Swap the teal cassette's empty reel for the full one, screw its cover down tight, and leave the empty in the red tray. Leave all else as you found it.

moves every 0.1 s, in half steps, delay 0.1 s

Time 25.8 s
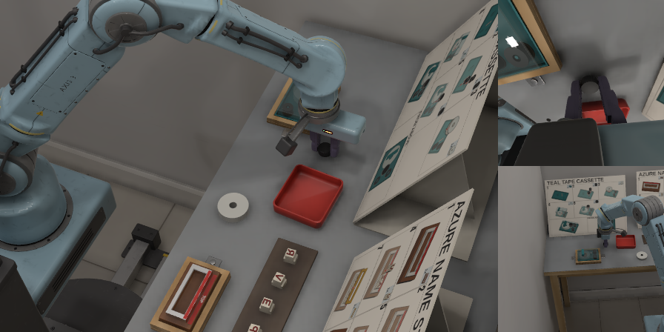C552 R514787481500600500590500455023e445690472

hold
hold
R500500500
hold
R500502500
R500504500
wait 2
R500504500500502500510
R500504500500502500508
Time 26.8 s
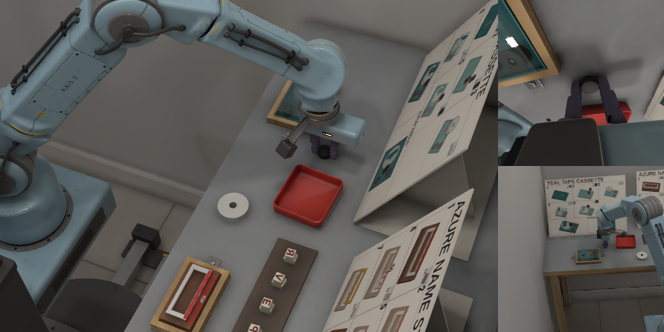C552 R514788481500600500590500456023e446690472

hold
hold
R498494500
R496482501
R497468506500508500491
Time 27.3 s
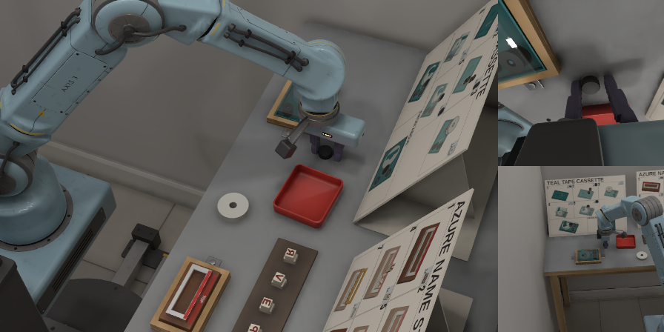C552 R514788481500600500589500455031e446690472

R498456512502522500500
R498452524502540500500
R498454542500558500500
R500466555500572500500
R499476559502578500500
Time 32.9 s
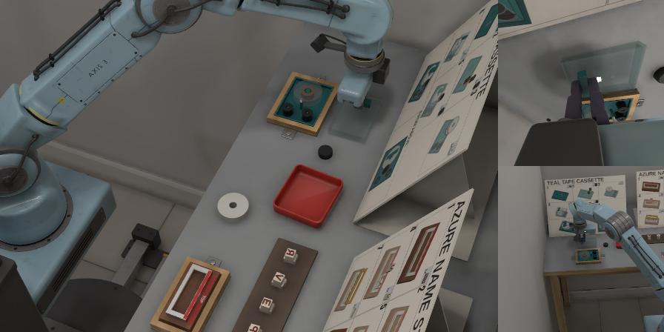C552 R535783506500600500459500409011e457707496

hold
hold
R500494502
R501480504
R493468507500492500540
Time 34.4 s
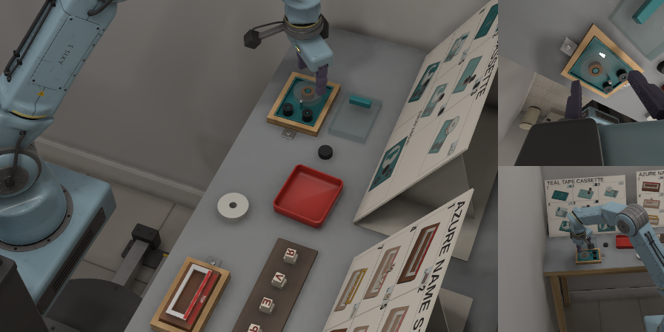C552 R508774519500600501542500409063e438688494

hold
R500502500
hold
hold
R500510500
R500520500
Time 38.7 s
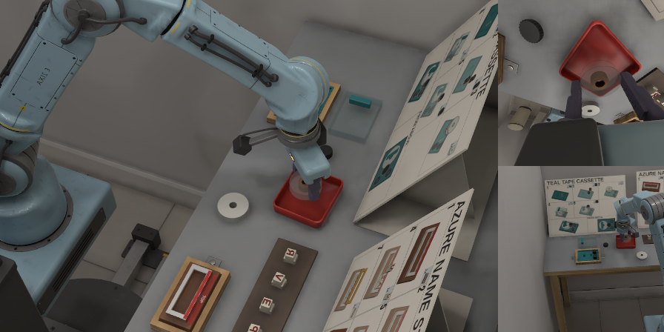C552 R505778461500600500537500407052e435682469

hold
R502502500
R504510501
R504518499502500500500
R504526499
R502528500
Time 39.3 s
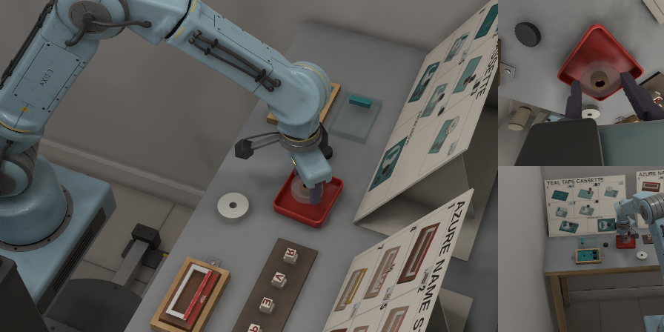C552 R506781461500600500537500407052e437683469

R500522502
R500512500
R500506500
R500506500
R500504500
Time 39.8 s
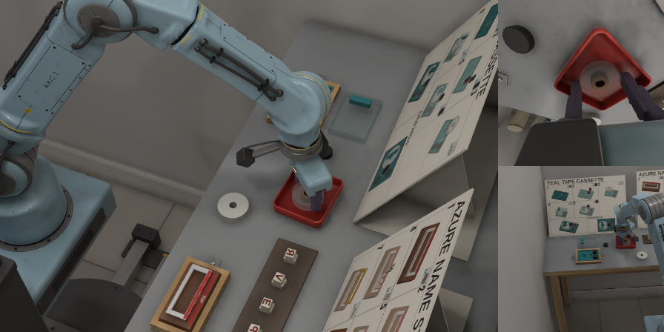C552 R506785461500600501537500407052e439685469

R500504500500500502510
R500504500500500500507
R500502500500500500500
hold
R500498500
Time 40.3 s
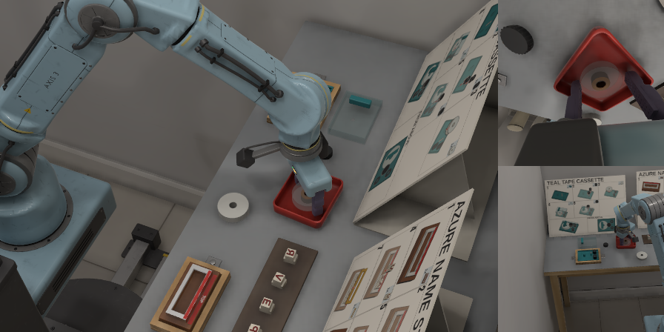C552 R506785461500600500537500407059e440685469

R500486502
R495472503500500500507
R484460501
R466456496500498500500
R439468490500496500500
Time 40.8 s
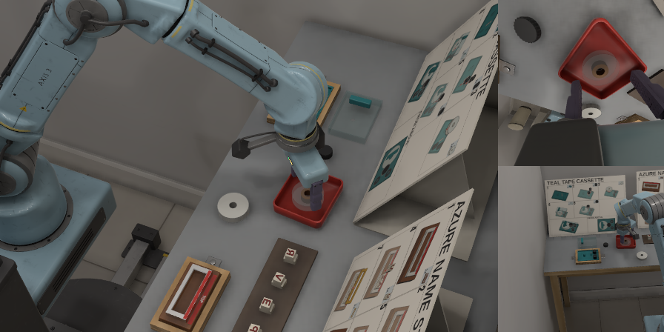C552 R503779461500600500537500407066e436683469

R415482488500494500500
R405492488500494500500
R411498487500494500500
R423504489500494502500
R436506492
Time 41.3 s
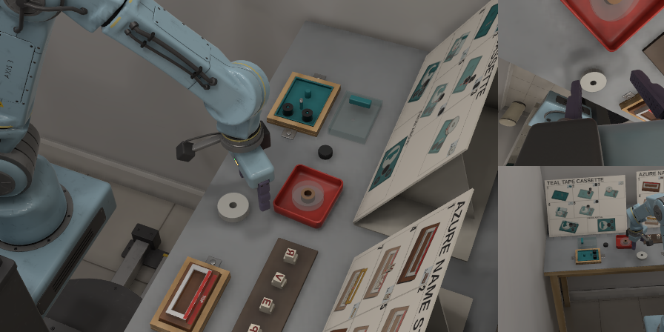C552 R481775458501600500542500409066e418673468

R456512494500498500500
R474516495
R488512498
hold
hold
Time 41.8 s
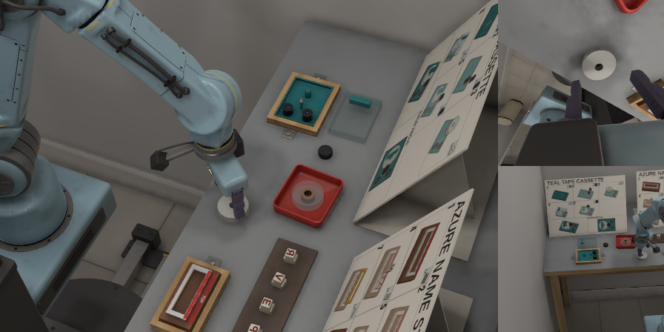C552 R472778457500600500544500410066e412671467

hold
R504510503
R507520505
R507524505
R505522505500498500500
R502520502
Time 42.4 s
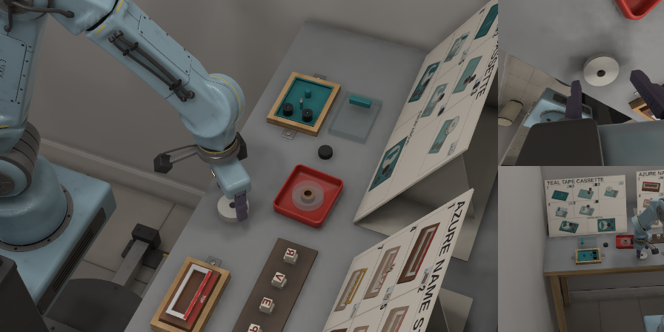C552 R473781458500600500543500410066e415672467

R500518500
R501514494
R505512493
R503506494
R500502498
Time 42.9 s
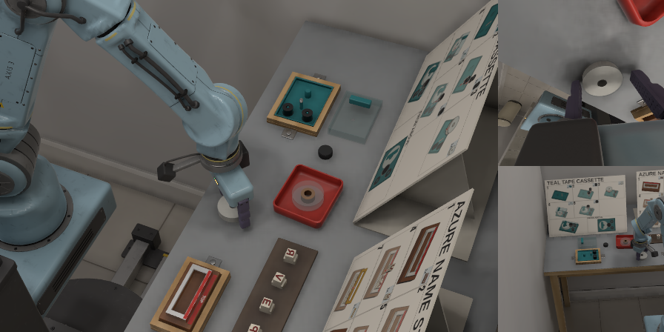C552 R474786457500600500544500410066e419674467

hold
R500500500500500500477
hold
hold
hold
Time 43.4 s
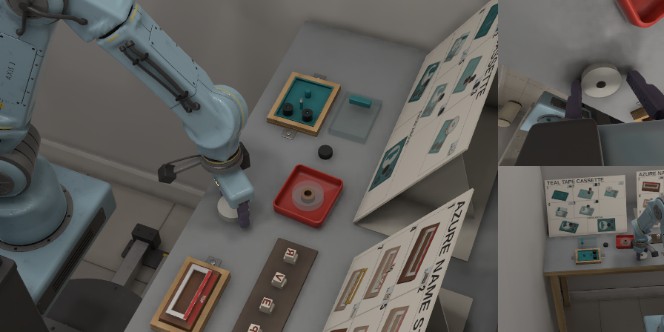C552 R474786457500600500544500410056e419674467

hold
hold
R500498500
R500488500
R502474500
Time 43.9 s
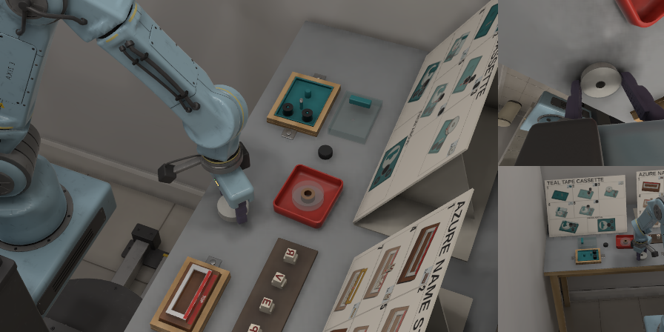C552 R474786457500600500544500410052e419674467

R504462509
R510456522
R524458543
R535470562
R543480575
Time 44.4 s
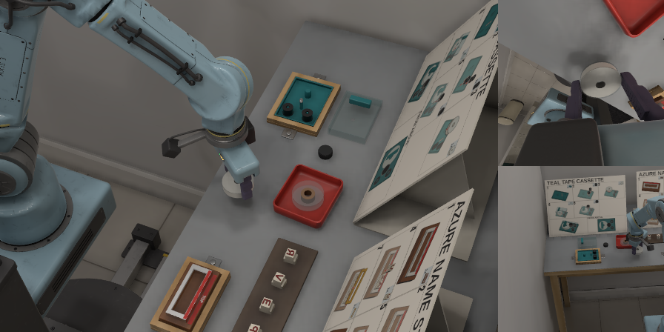C552 R478775464500600500544500410052e414672469

R547486586e528510522
R548494589
R549498587
R547498586
R547498586
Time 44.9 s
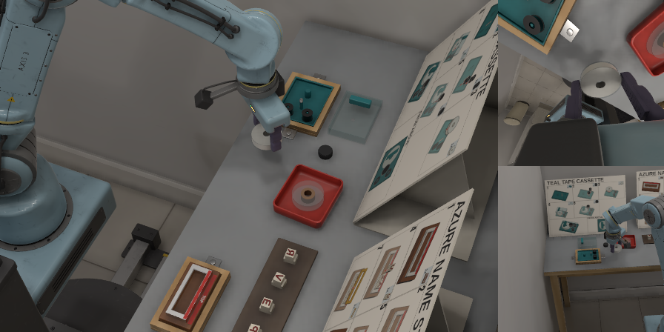C552 R490773487500600500544500410052e422675476

R547500586
R547500586
R544502578
R540502571
R533506561
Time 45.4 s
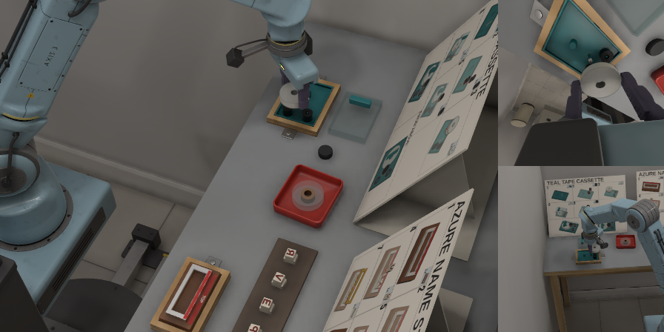C552 R503773509500600500544500410052e432682487

R526510548
R517516530
R509518516
R503512505
hold
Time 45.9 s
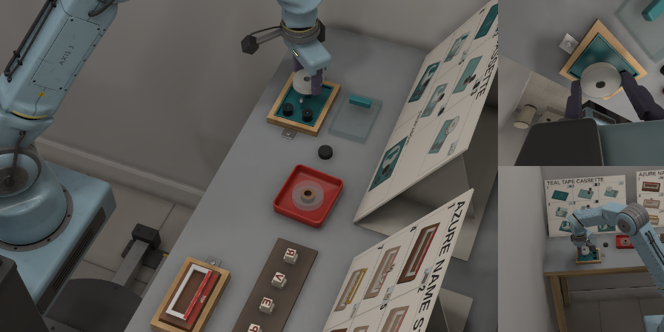C552 R508777519500600500544500410052e438688493

hold
hold
R500504500
R500508502
R500512502
R498512500
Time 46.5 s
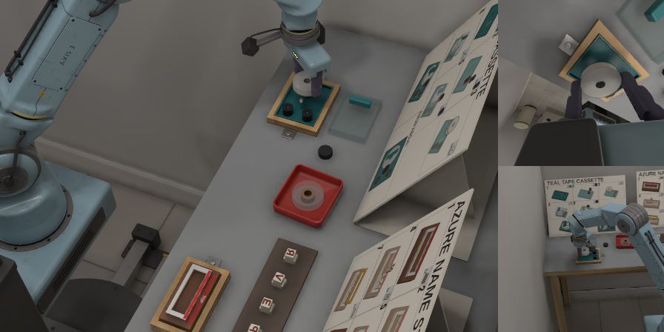C552 R508778519500600500544500410052e439688493

R498512500
R500512500
R502512500
R500510500
R500512500
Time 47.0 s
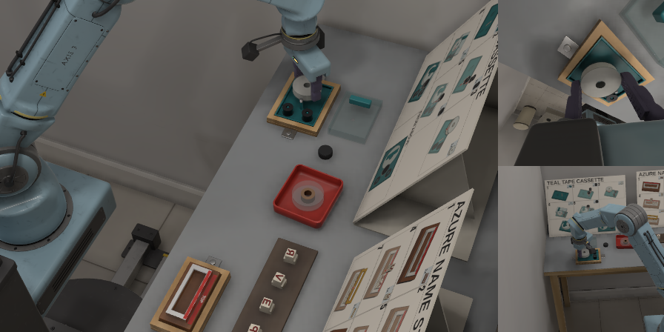C552 R508781519500600500544500410052e440689494

R500510500
R500510500
R500510500
R500506500500502500500
hold
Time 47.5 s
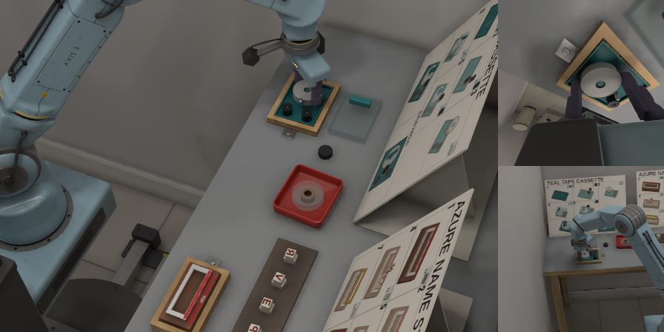C552 R508784519500600500544500410052e441690494

hold
R500498500500500500510
R500500500500500500507
R500500500
hold
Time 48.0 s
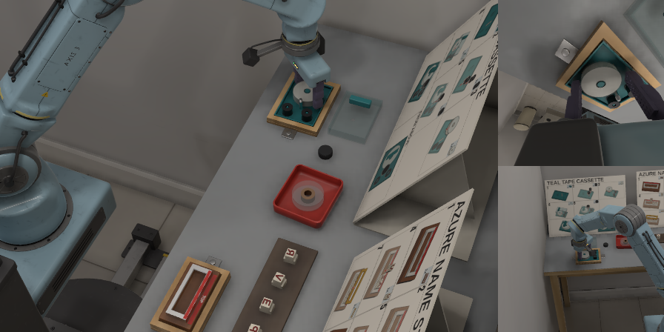C552 R508784519500600500544500410062e441690494

R498498502
R498486502
R500472502500502500465
R511460498500510500500
R524456490500522500500
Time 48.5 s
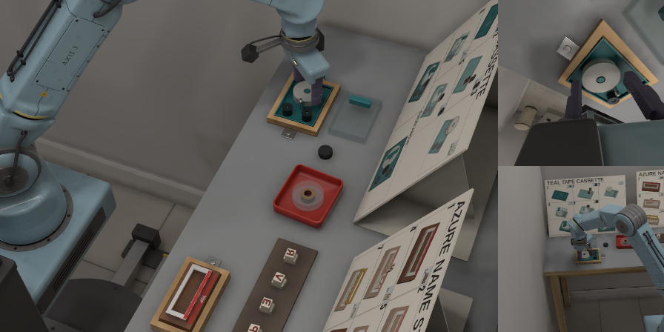C552 R507781519500600500543500410053e440689494

R549466479500544500500
R571480469500566500500
R580492464502576502500
R576498465502574500500
R567502470500562500500
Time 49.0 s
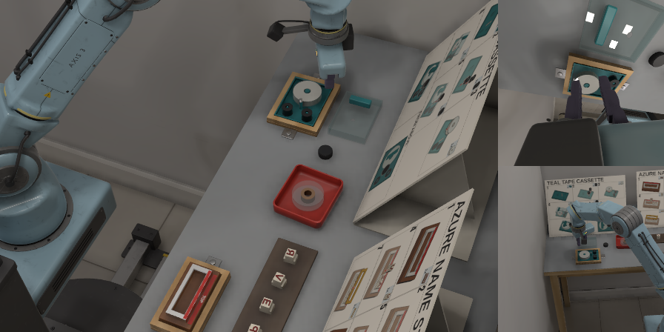C552 R522773513500600500498500400025e446695495

R557506476500546500500
R538512483500528500500
R523516488500518500500
R511512496
hold
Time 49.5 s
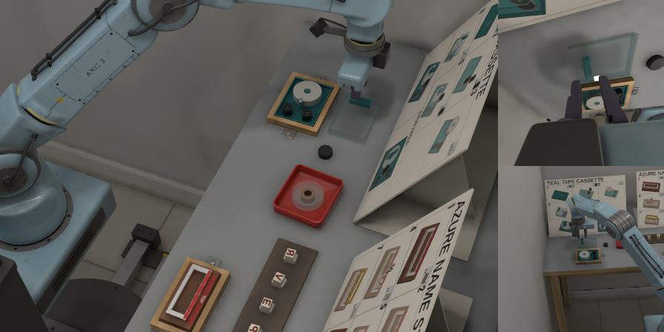C552 R535776507499600500460500409025e456706496

R500500500
hold
R500502500
R500510500
R498520498500498498500
R498524498
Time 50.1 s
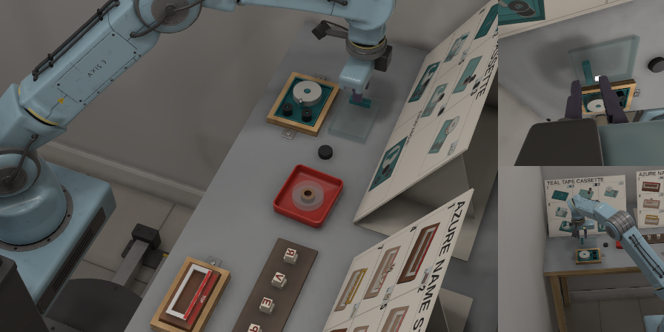C552 R535777507499600500459500409025e456706496

R498524498500500500500
R498520498
R497514493
hold
hold
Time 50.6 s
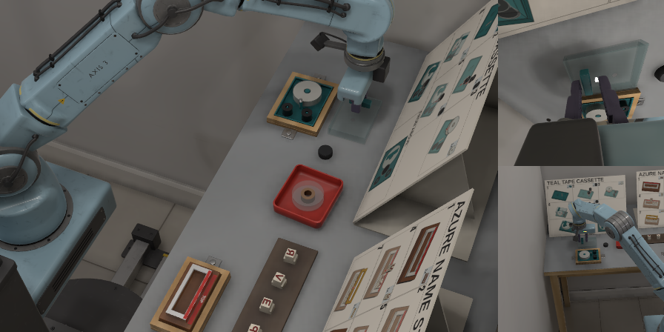C552 R535783506500600500460500409025e457707496

R500500500
R500500500500500500481
hold
hold
hold
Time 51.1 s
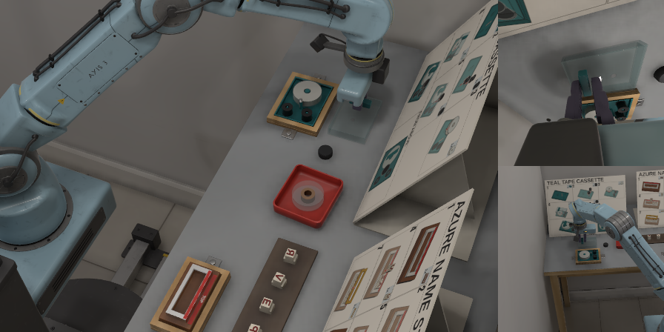C552 R535783506500600500459500409011e457707495

hold
hold
R500494500
R500482500
R496466501
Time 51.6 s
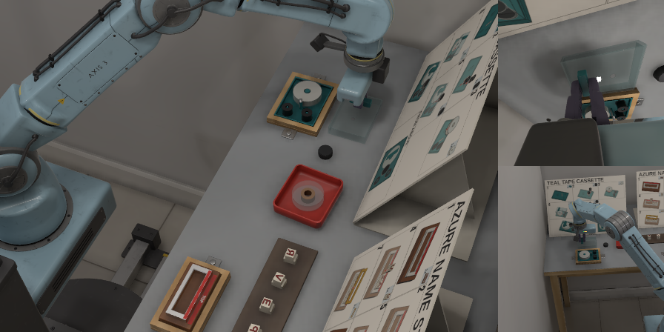C552 R535782506500600500460500409011e457707495

R489454504
R471450511
R449456523
R431472530
R427488533
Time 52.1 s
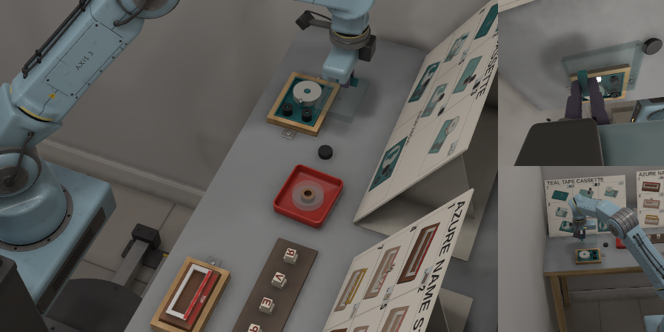C552 R527771509500600500460500409011e450699496

R433502530e453462503
R447516524
R464524516
R482524509
R493520503
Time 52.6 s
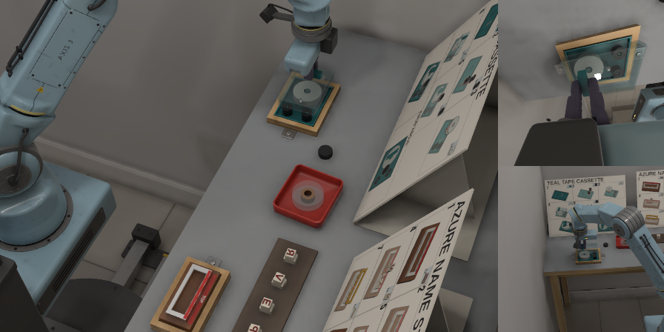C552 R512773516500600500459500409011e438690498

hold
hold
hold
R500504500
R500508500
R502512500
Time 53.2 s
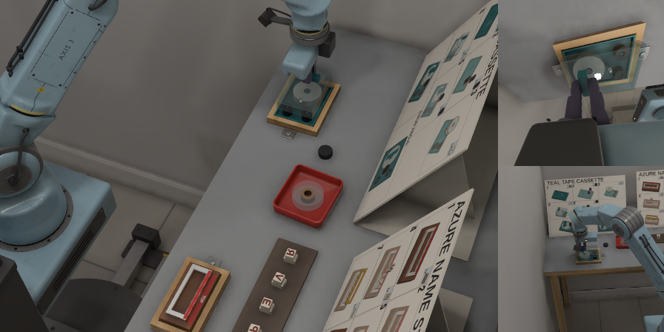C552 R512776516500600500459500409011e439690498

R502514500
R500512500
R498510500
R500510500
R500510502
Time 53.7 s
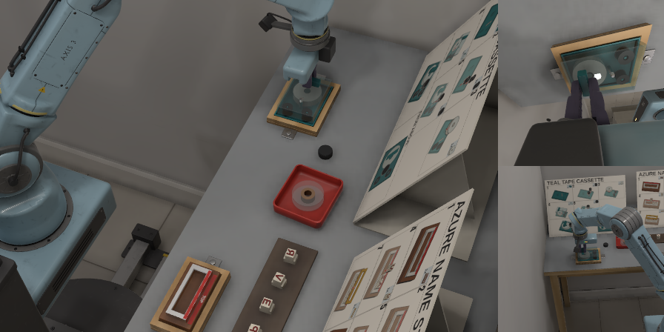C552 R512779516500600500460500409011e440691499

R500508500
R500508500
hold
R500504500
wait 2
R500504500500500500510
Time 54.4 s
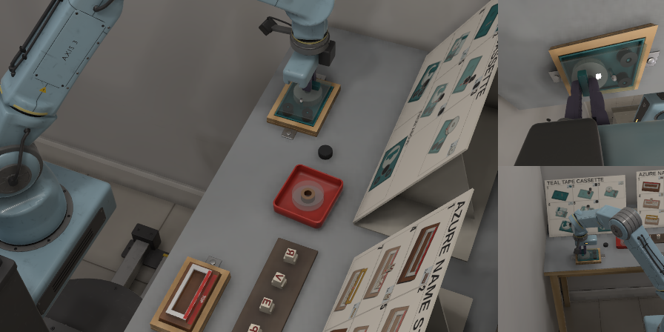C552 R512781516500600500459500409011e440692499

R500504500500500500508
hold
hold
R502492502
R501478504
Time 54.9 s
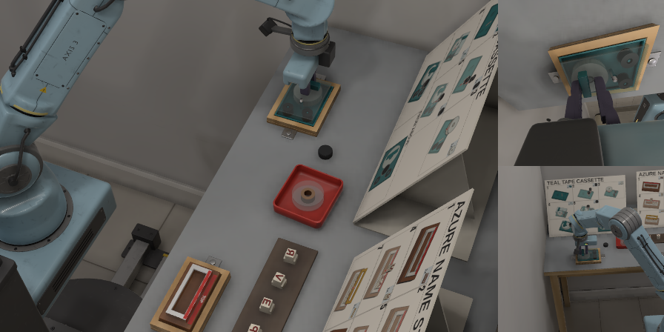C552 R512781516500600500459500409019e440692499

R501468492500486500517
R502466470500464500500
R501474449500438500500
R500484437500416500500
R499494431498404500500
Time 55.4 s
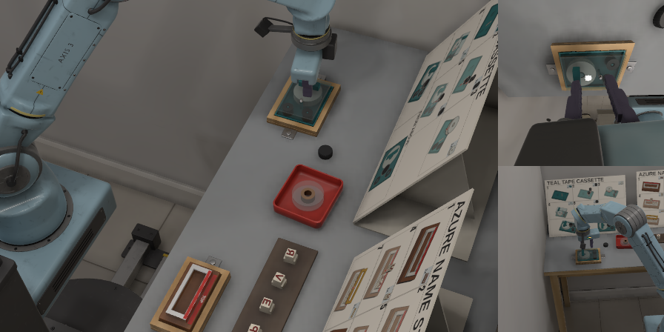C552 R512774510500600500484500401036e439689494

R500500435498402500500
R500502437498400500500
R502504435500400500500
R500508435500400500500
R501516439498412500500
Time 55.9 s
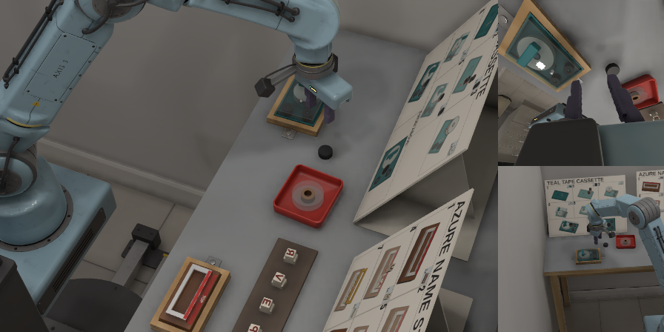C552 R512774492500600500569500428036e440686478

R500520445498426500500
R499526463500448500500
R500526480500468500500
R501516494500486500500
hold
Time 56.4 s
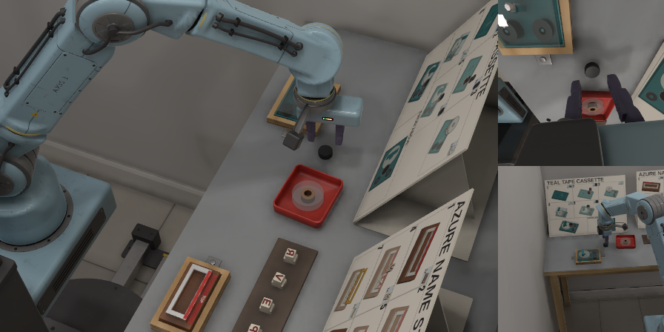C552 R512779480500600500598500480036e442687469

hold
hold
R500514500
R502528498500502500500
R502532498
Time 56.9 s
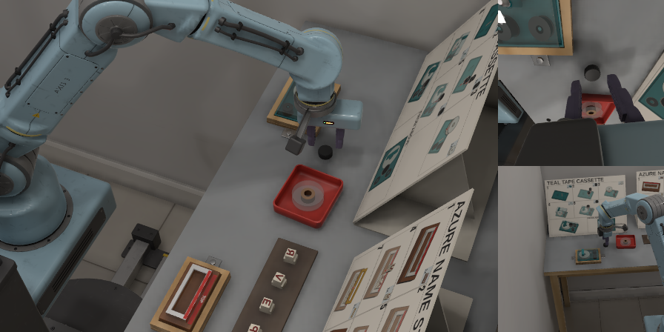C552 R513782480500600500598500482036e442688469

R500526500
R504518499
R509512498500500500479
R506508499
R502502500
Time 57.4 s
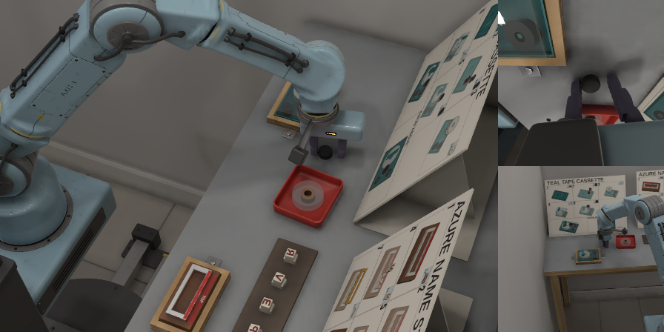C552 R514788480500600500598500481034e446690469

hold
hold
hold
R500498500
R500488500
R500476500500496500500
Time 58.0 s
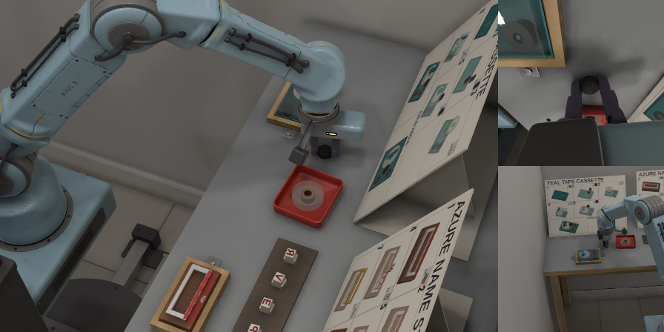C552 R514788480500600500598500481023e446691469

R497460506500472500500
R496452511500444500500
R494456523498420500500
R491466535498406500500
R488476542500402502500
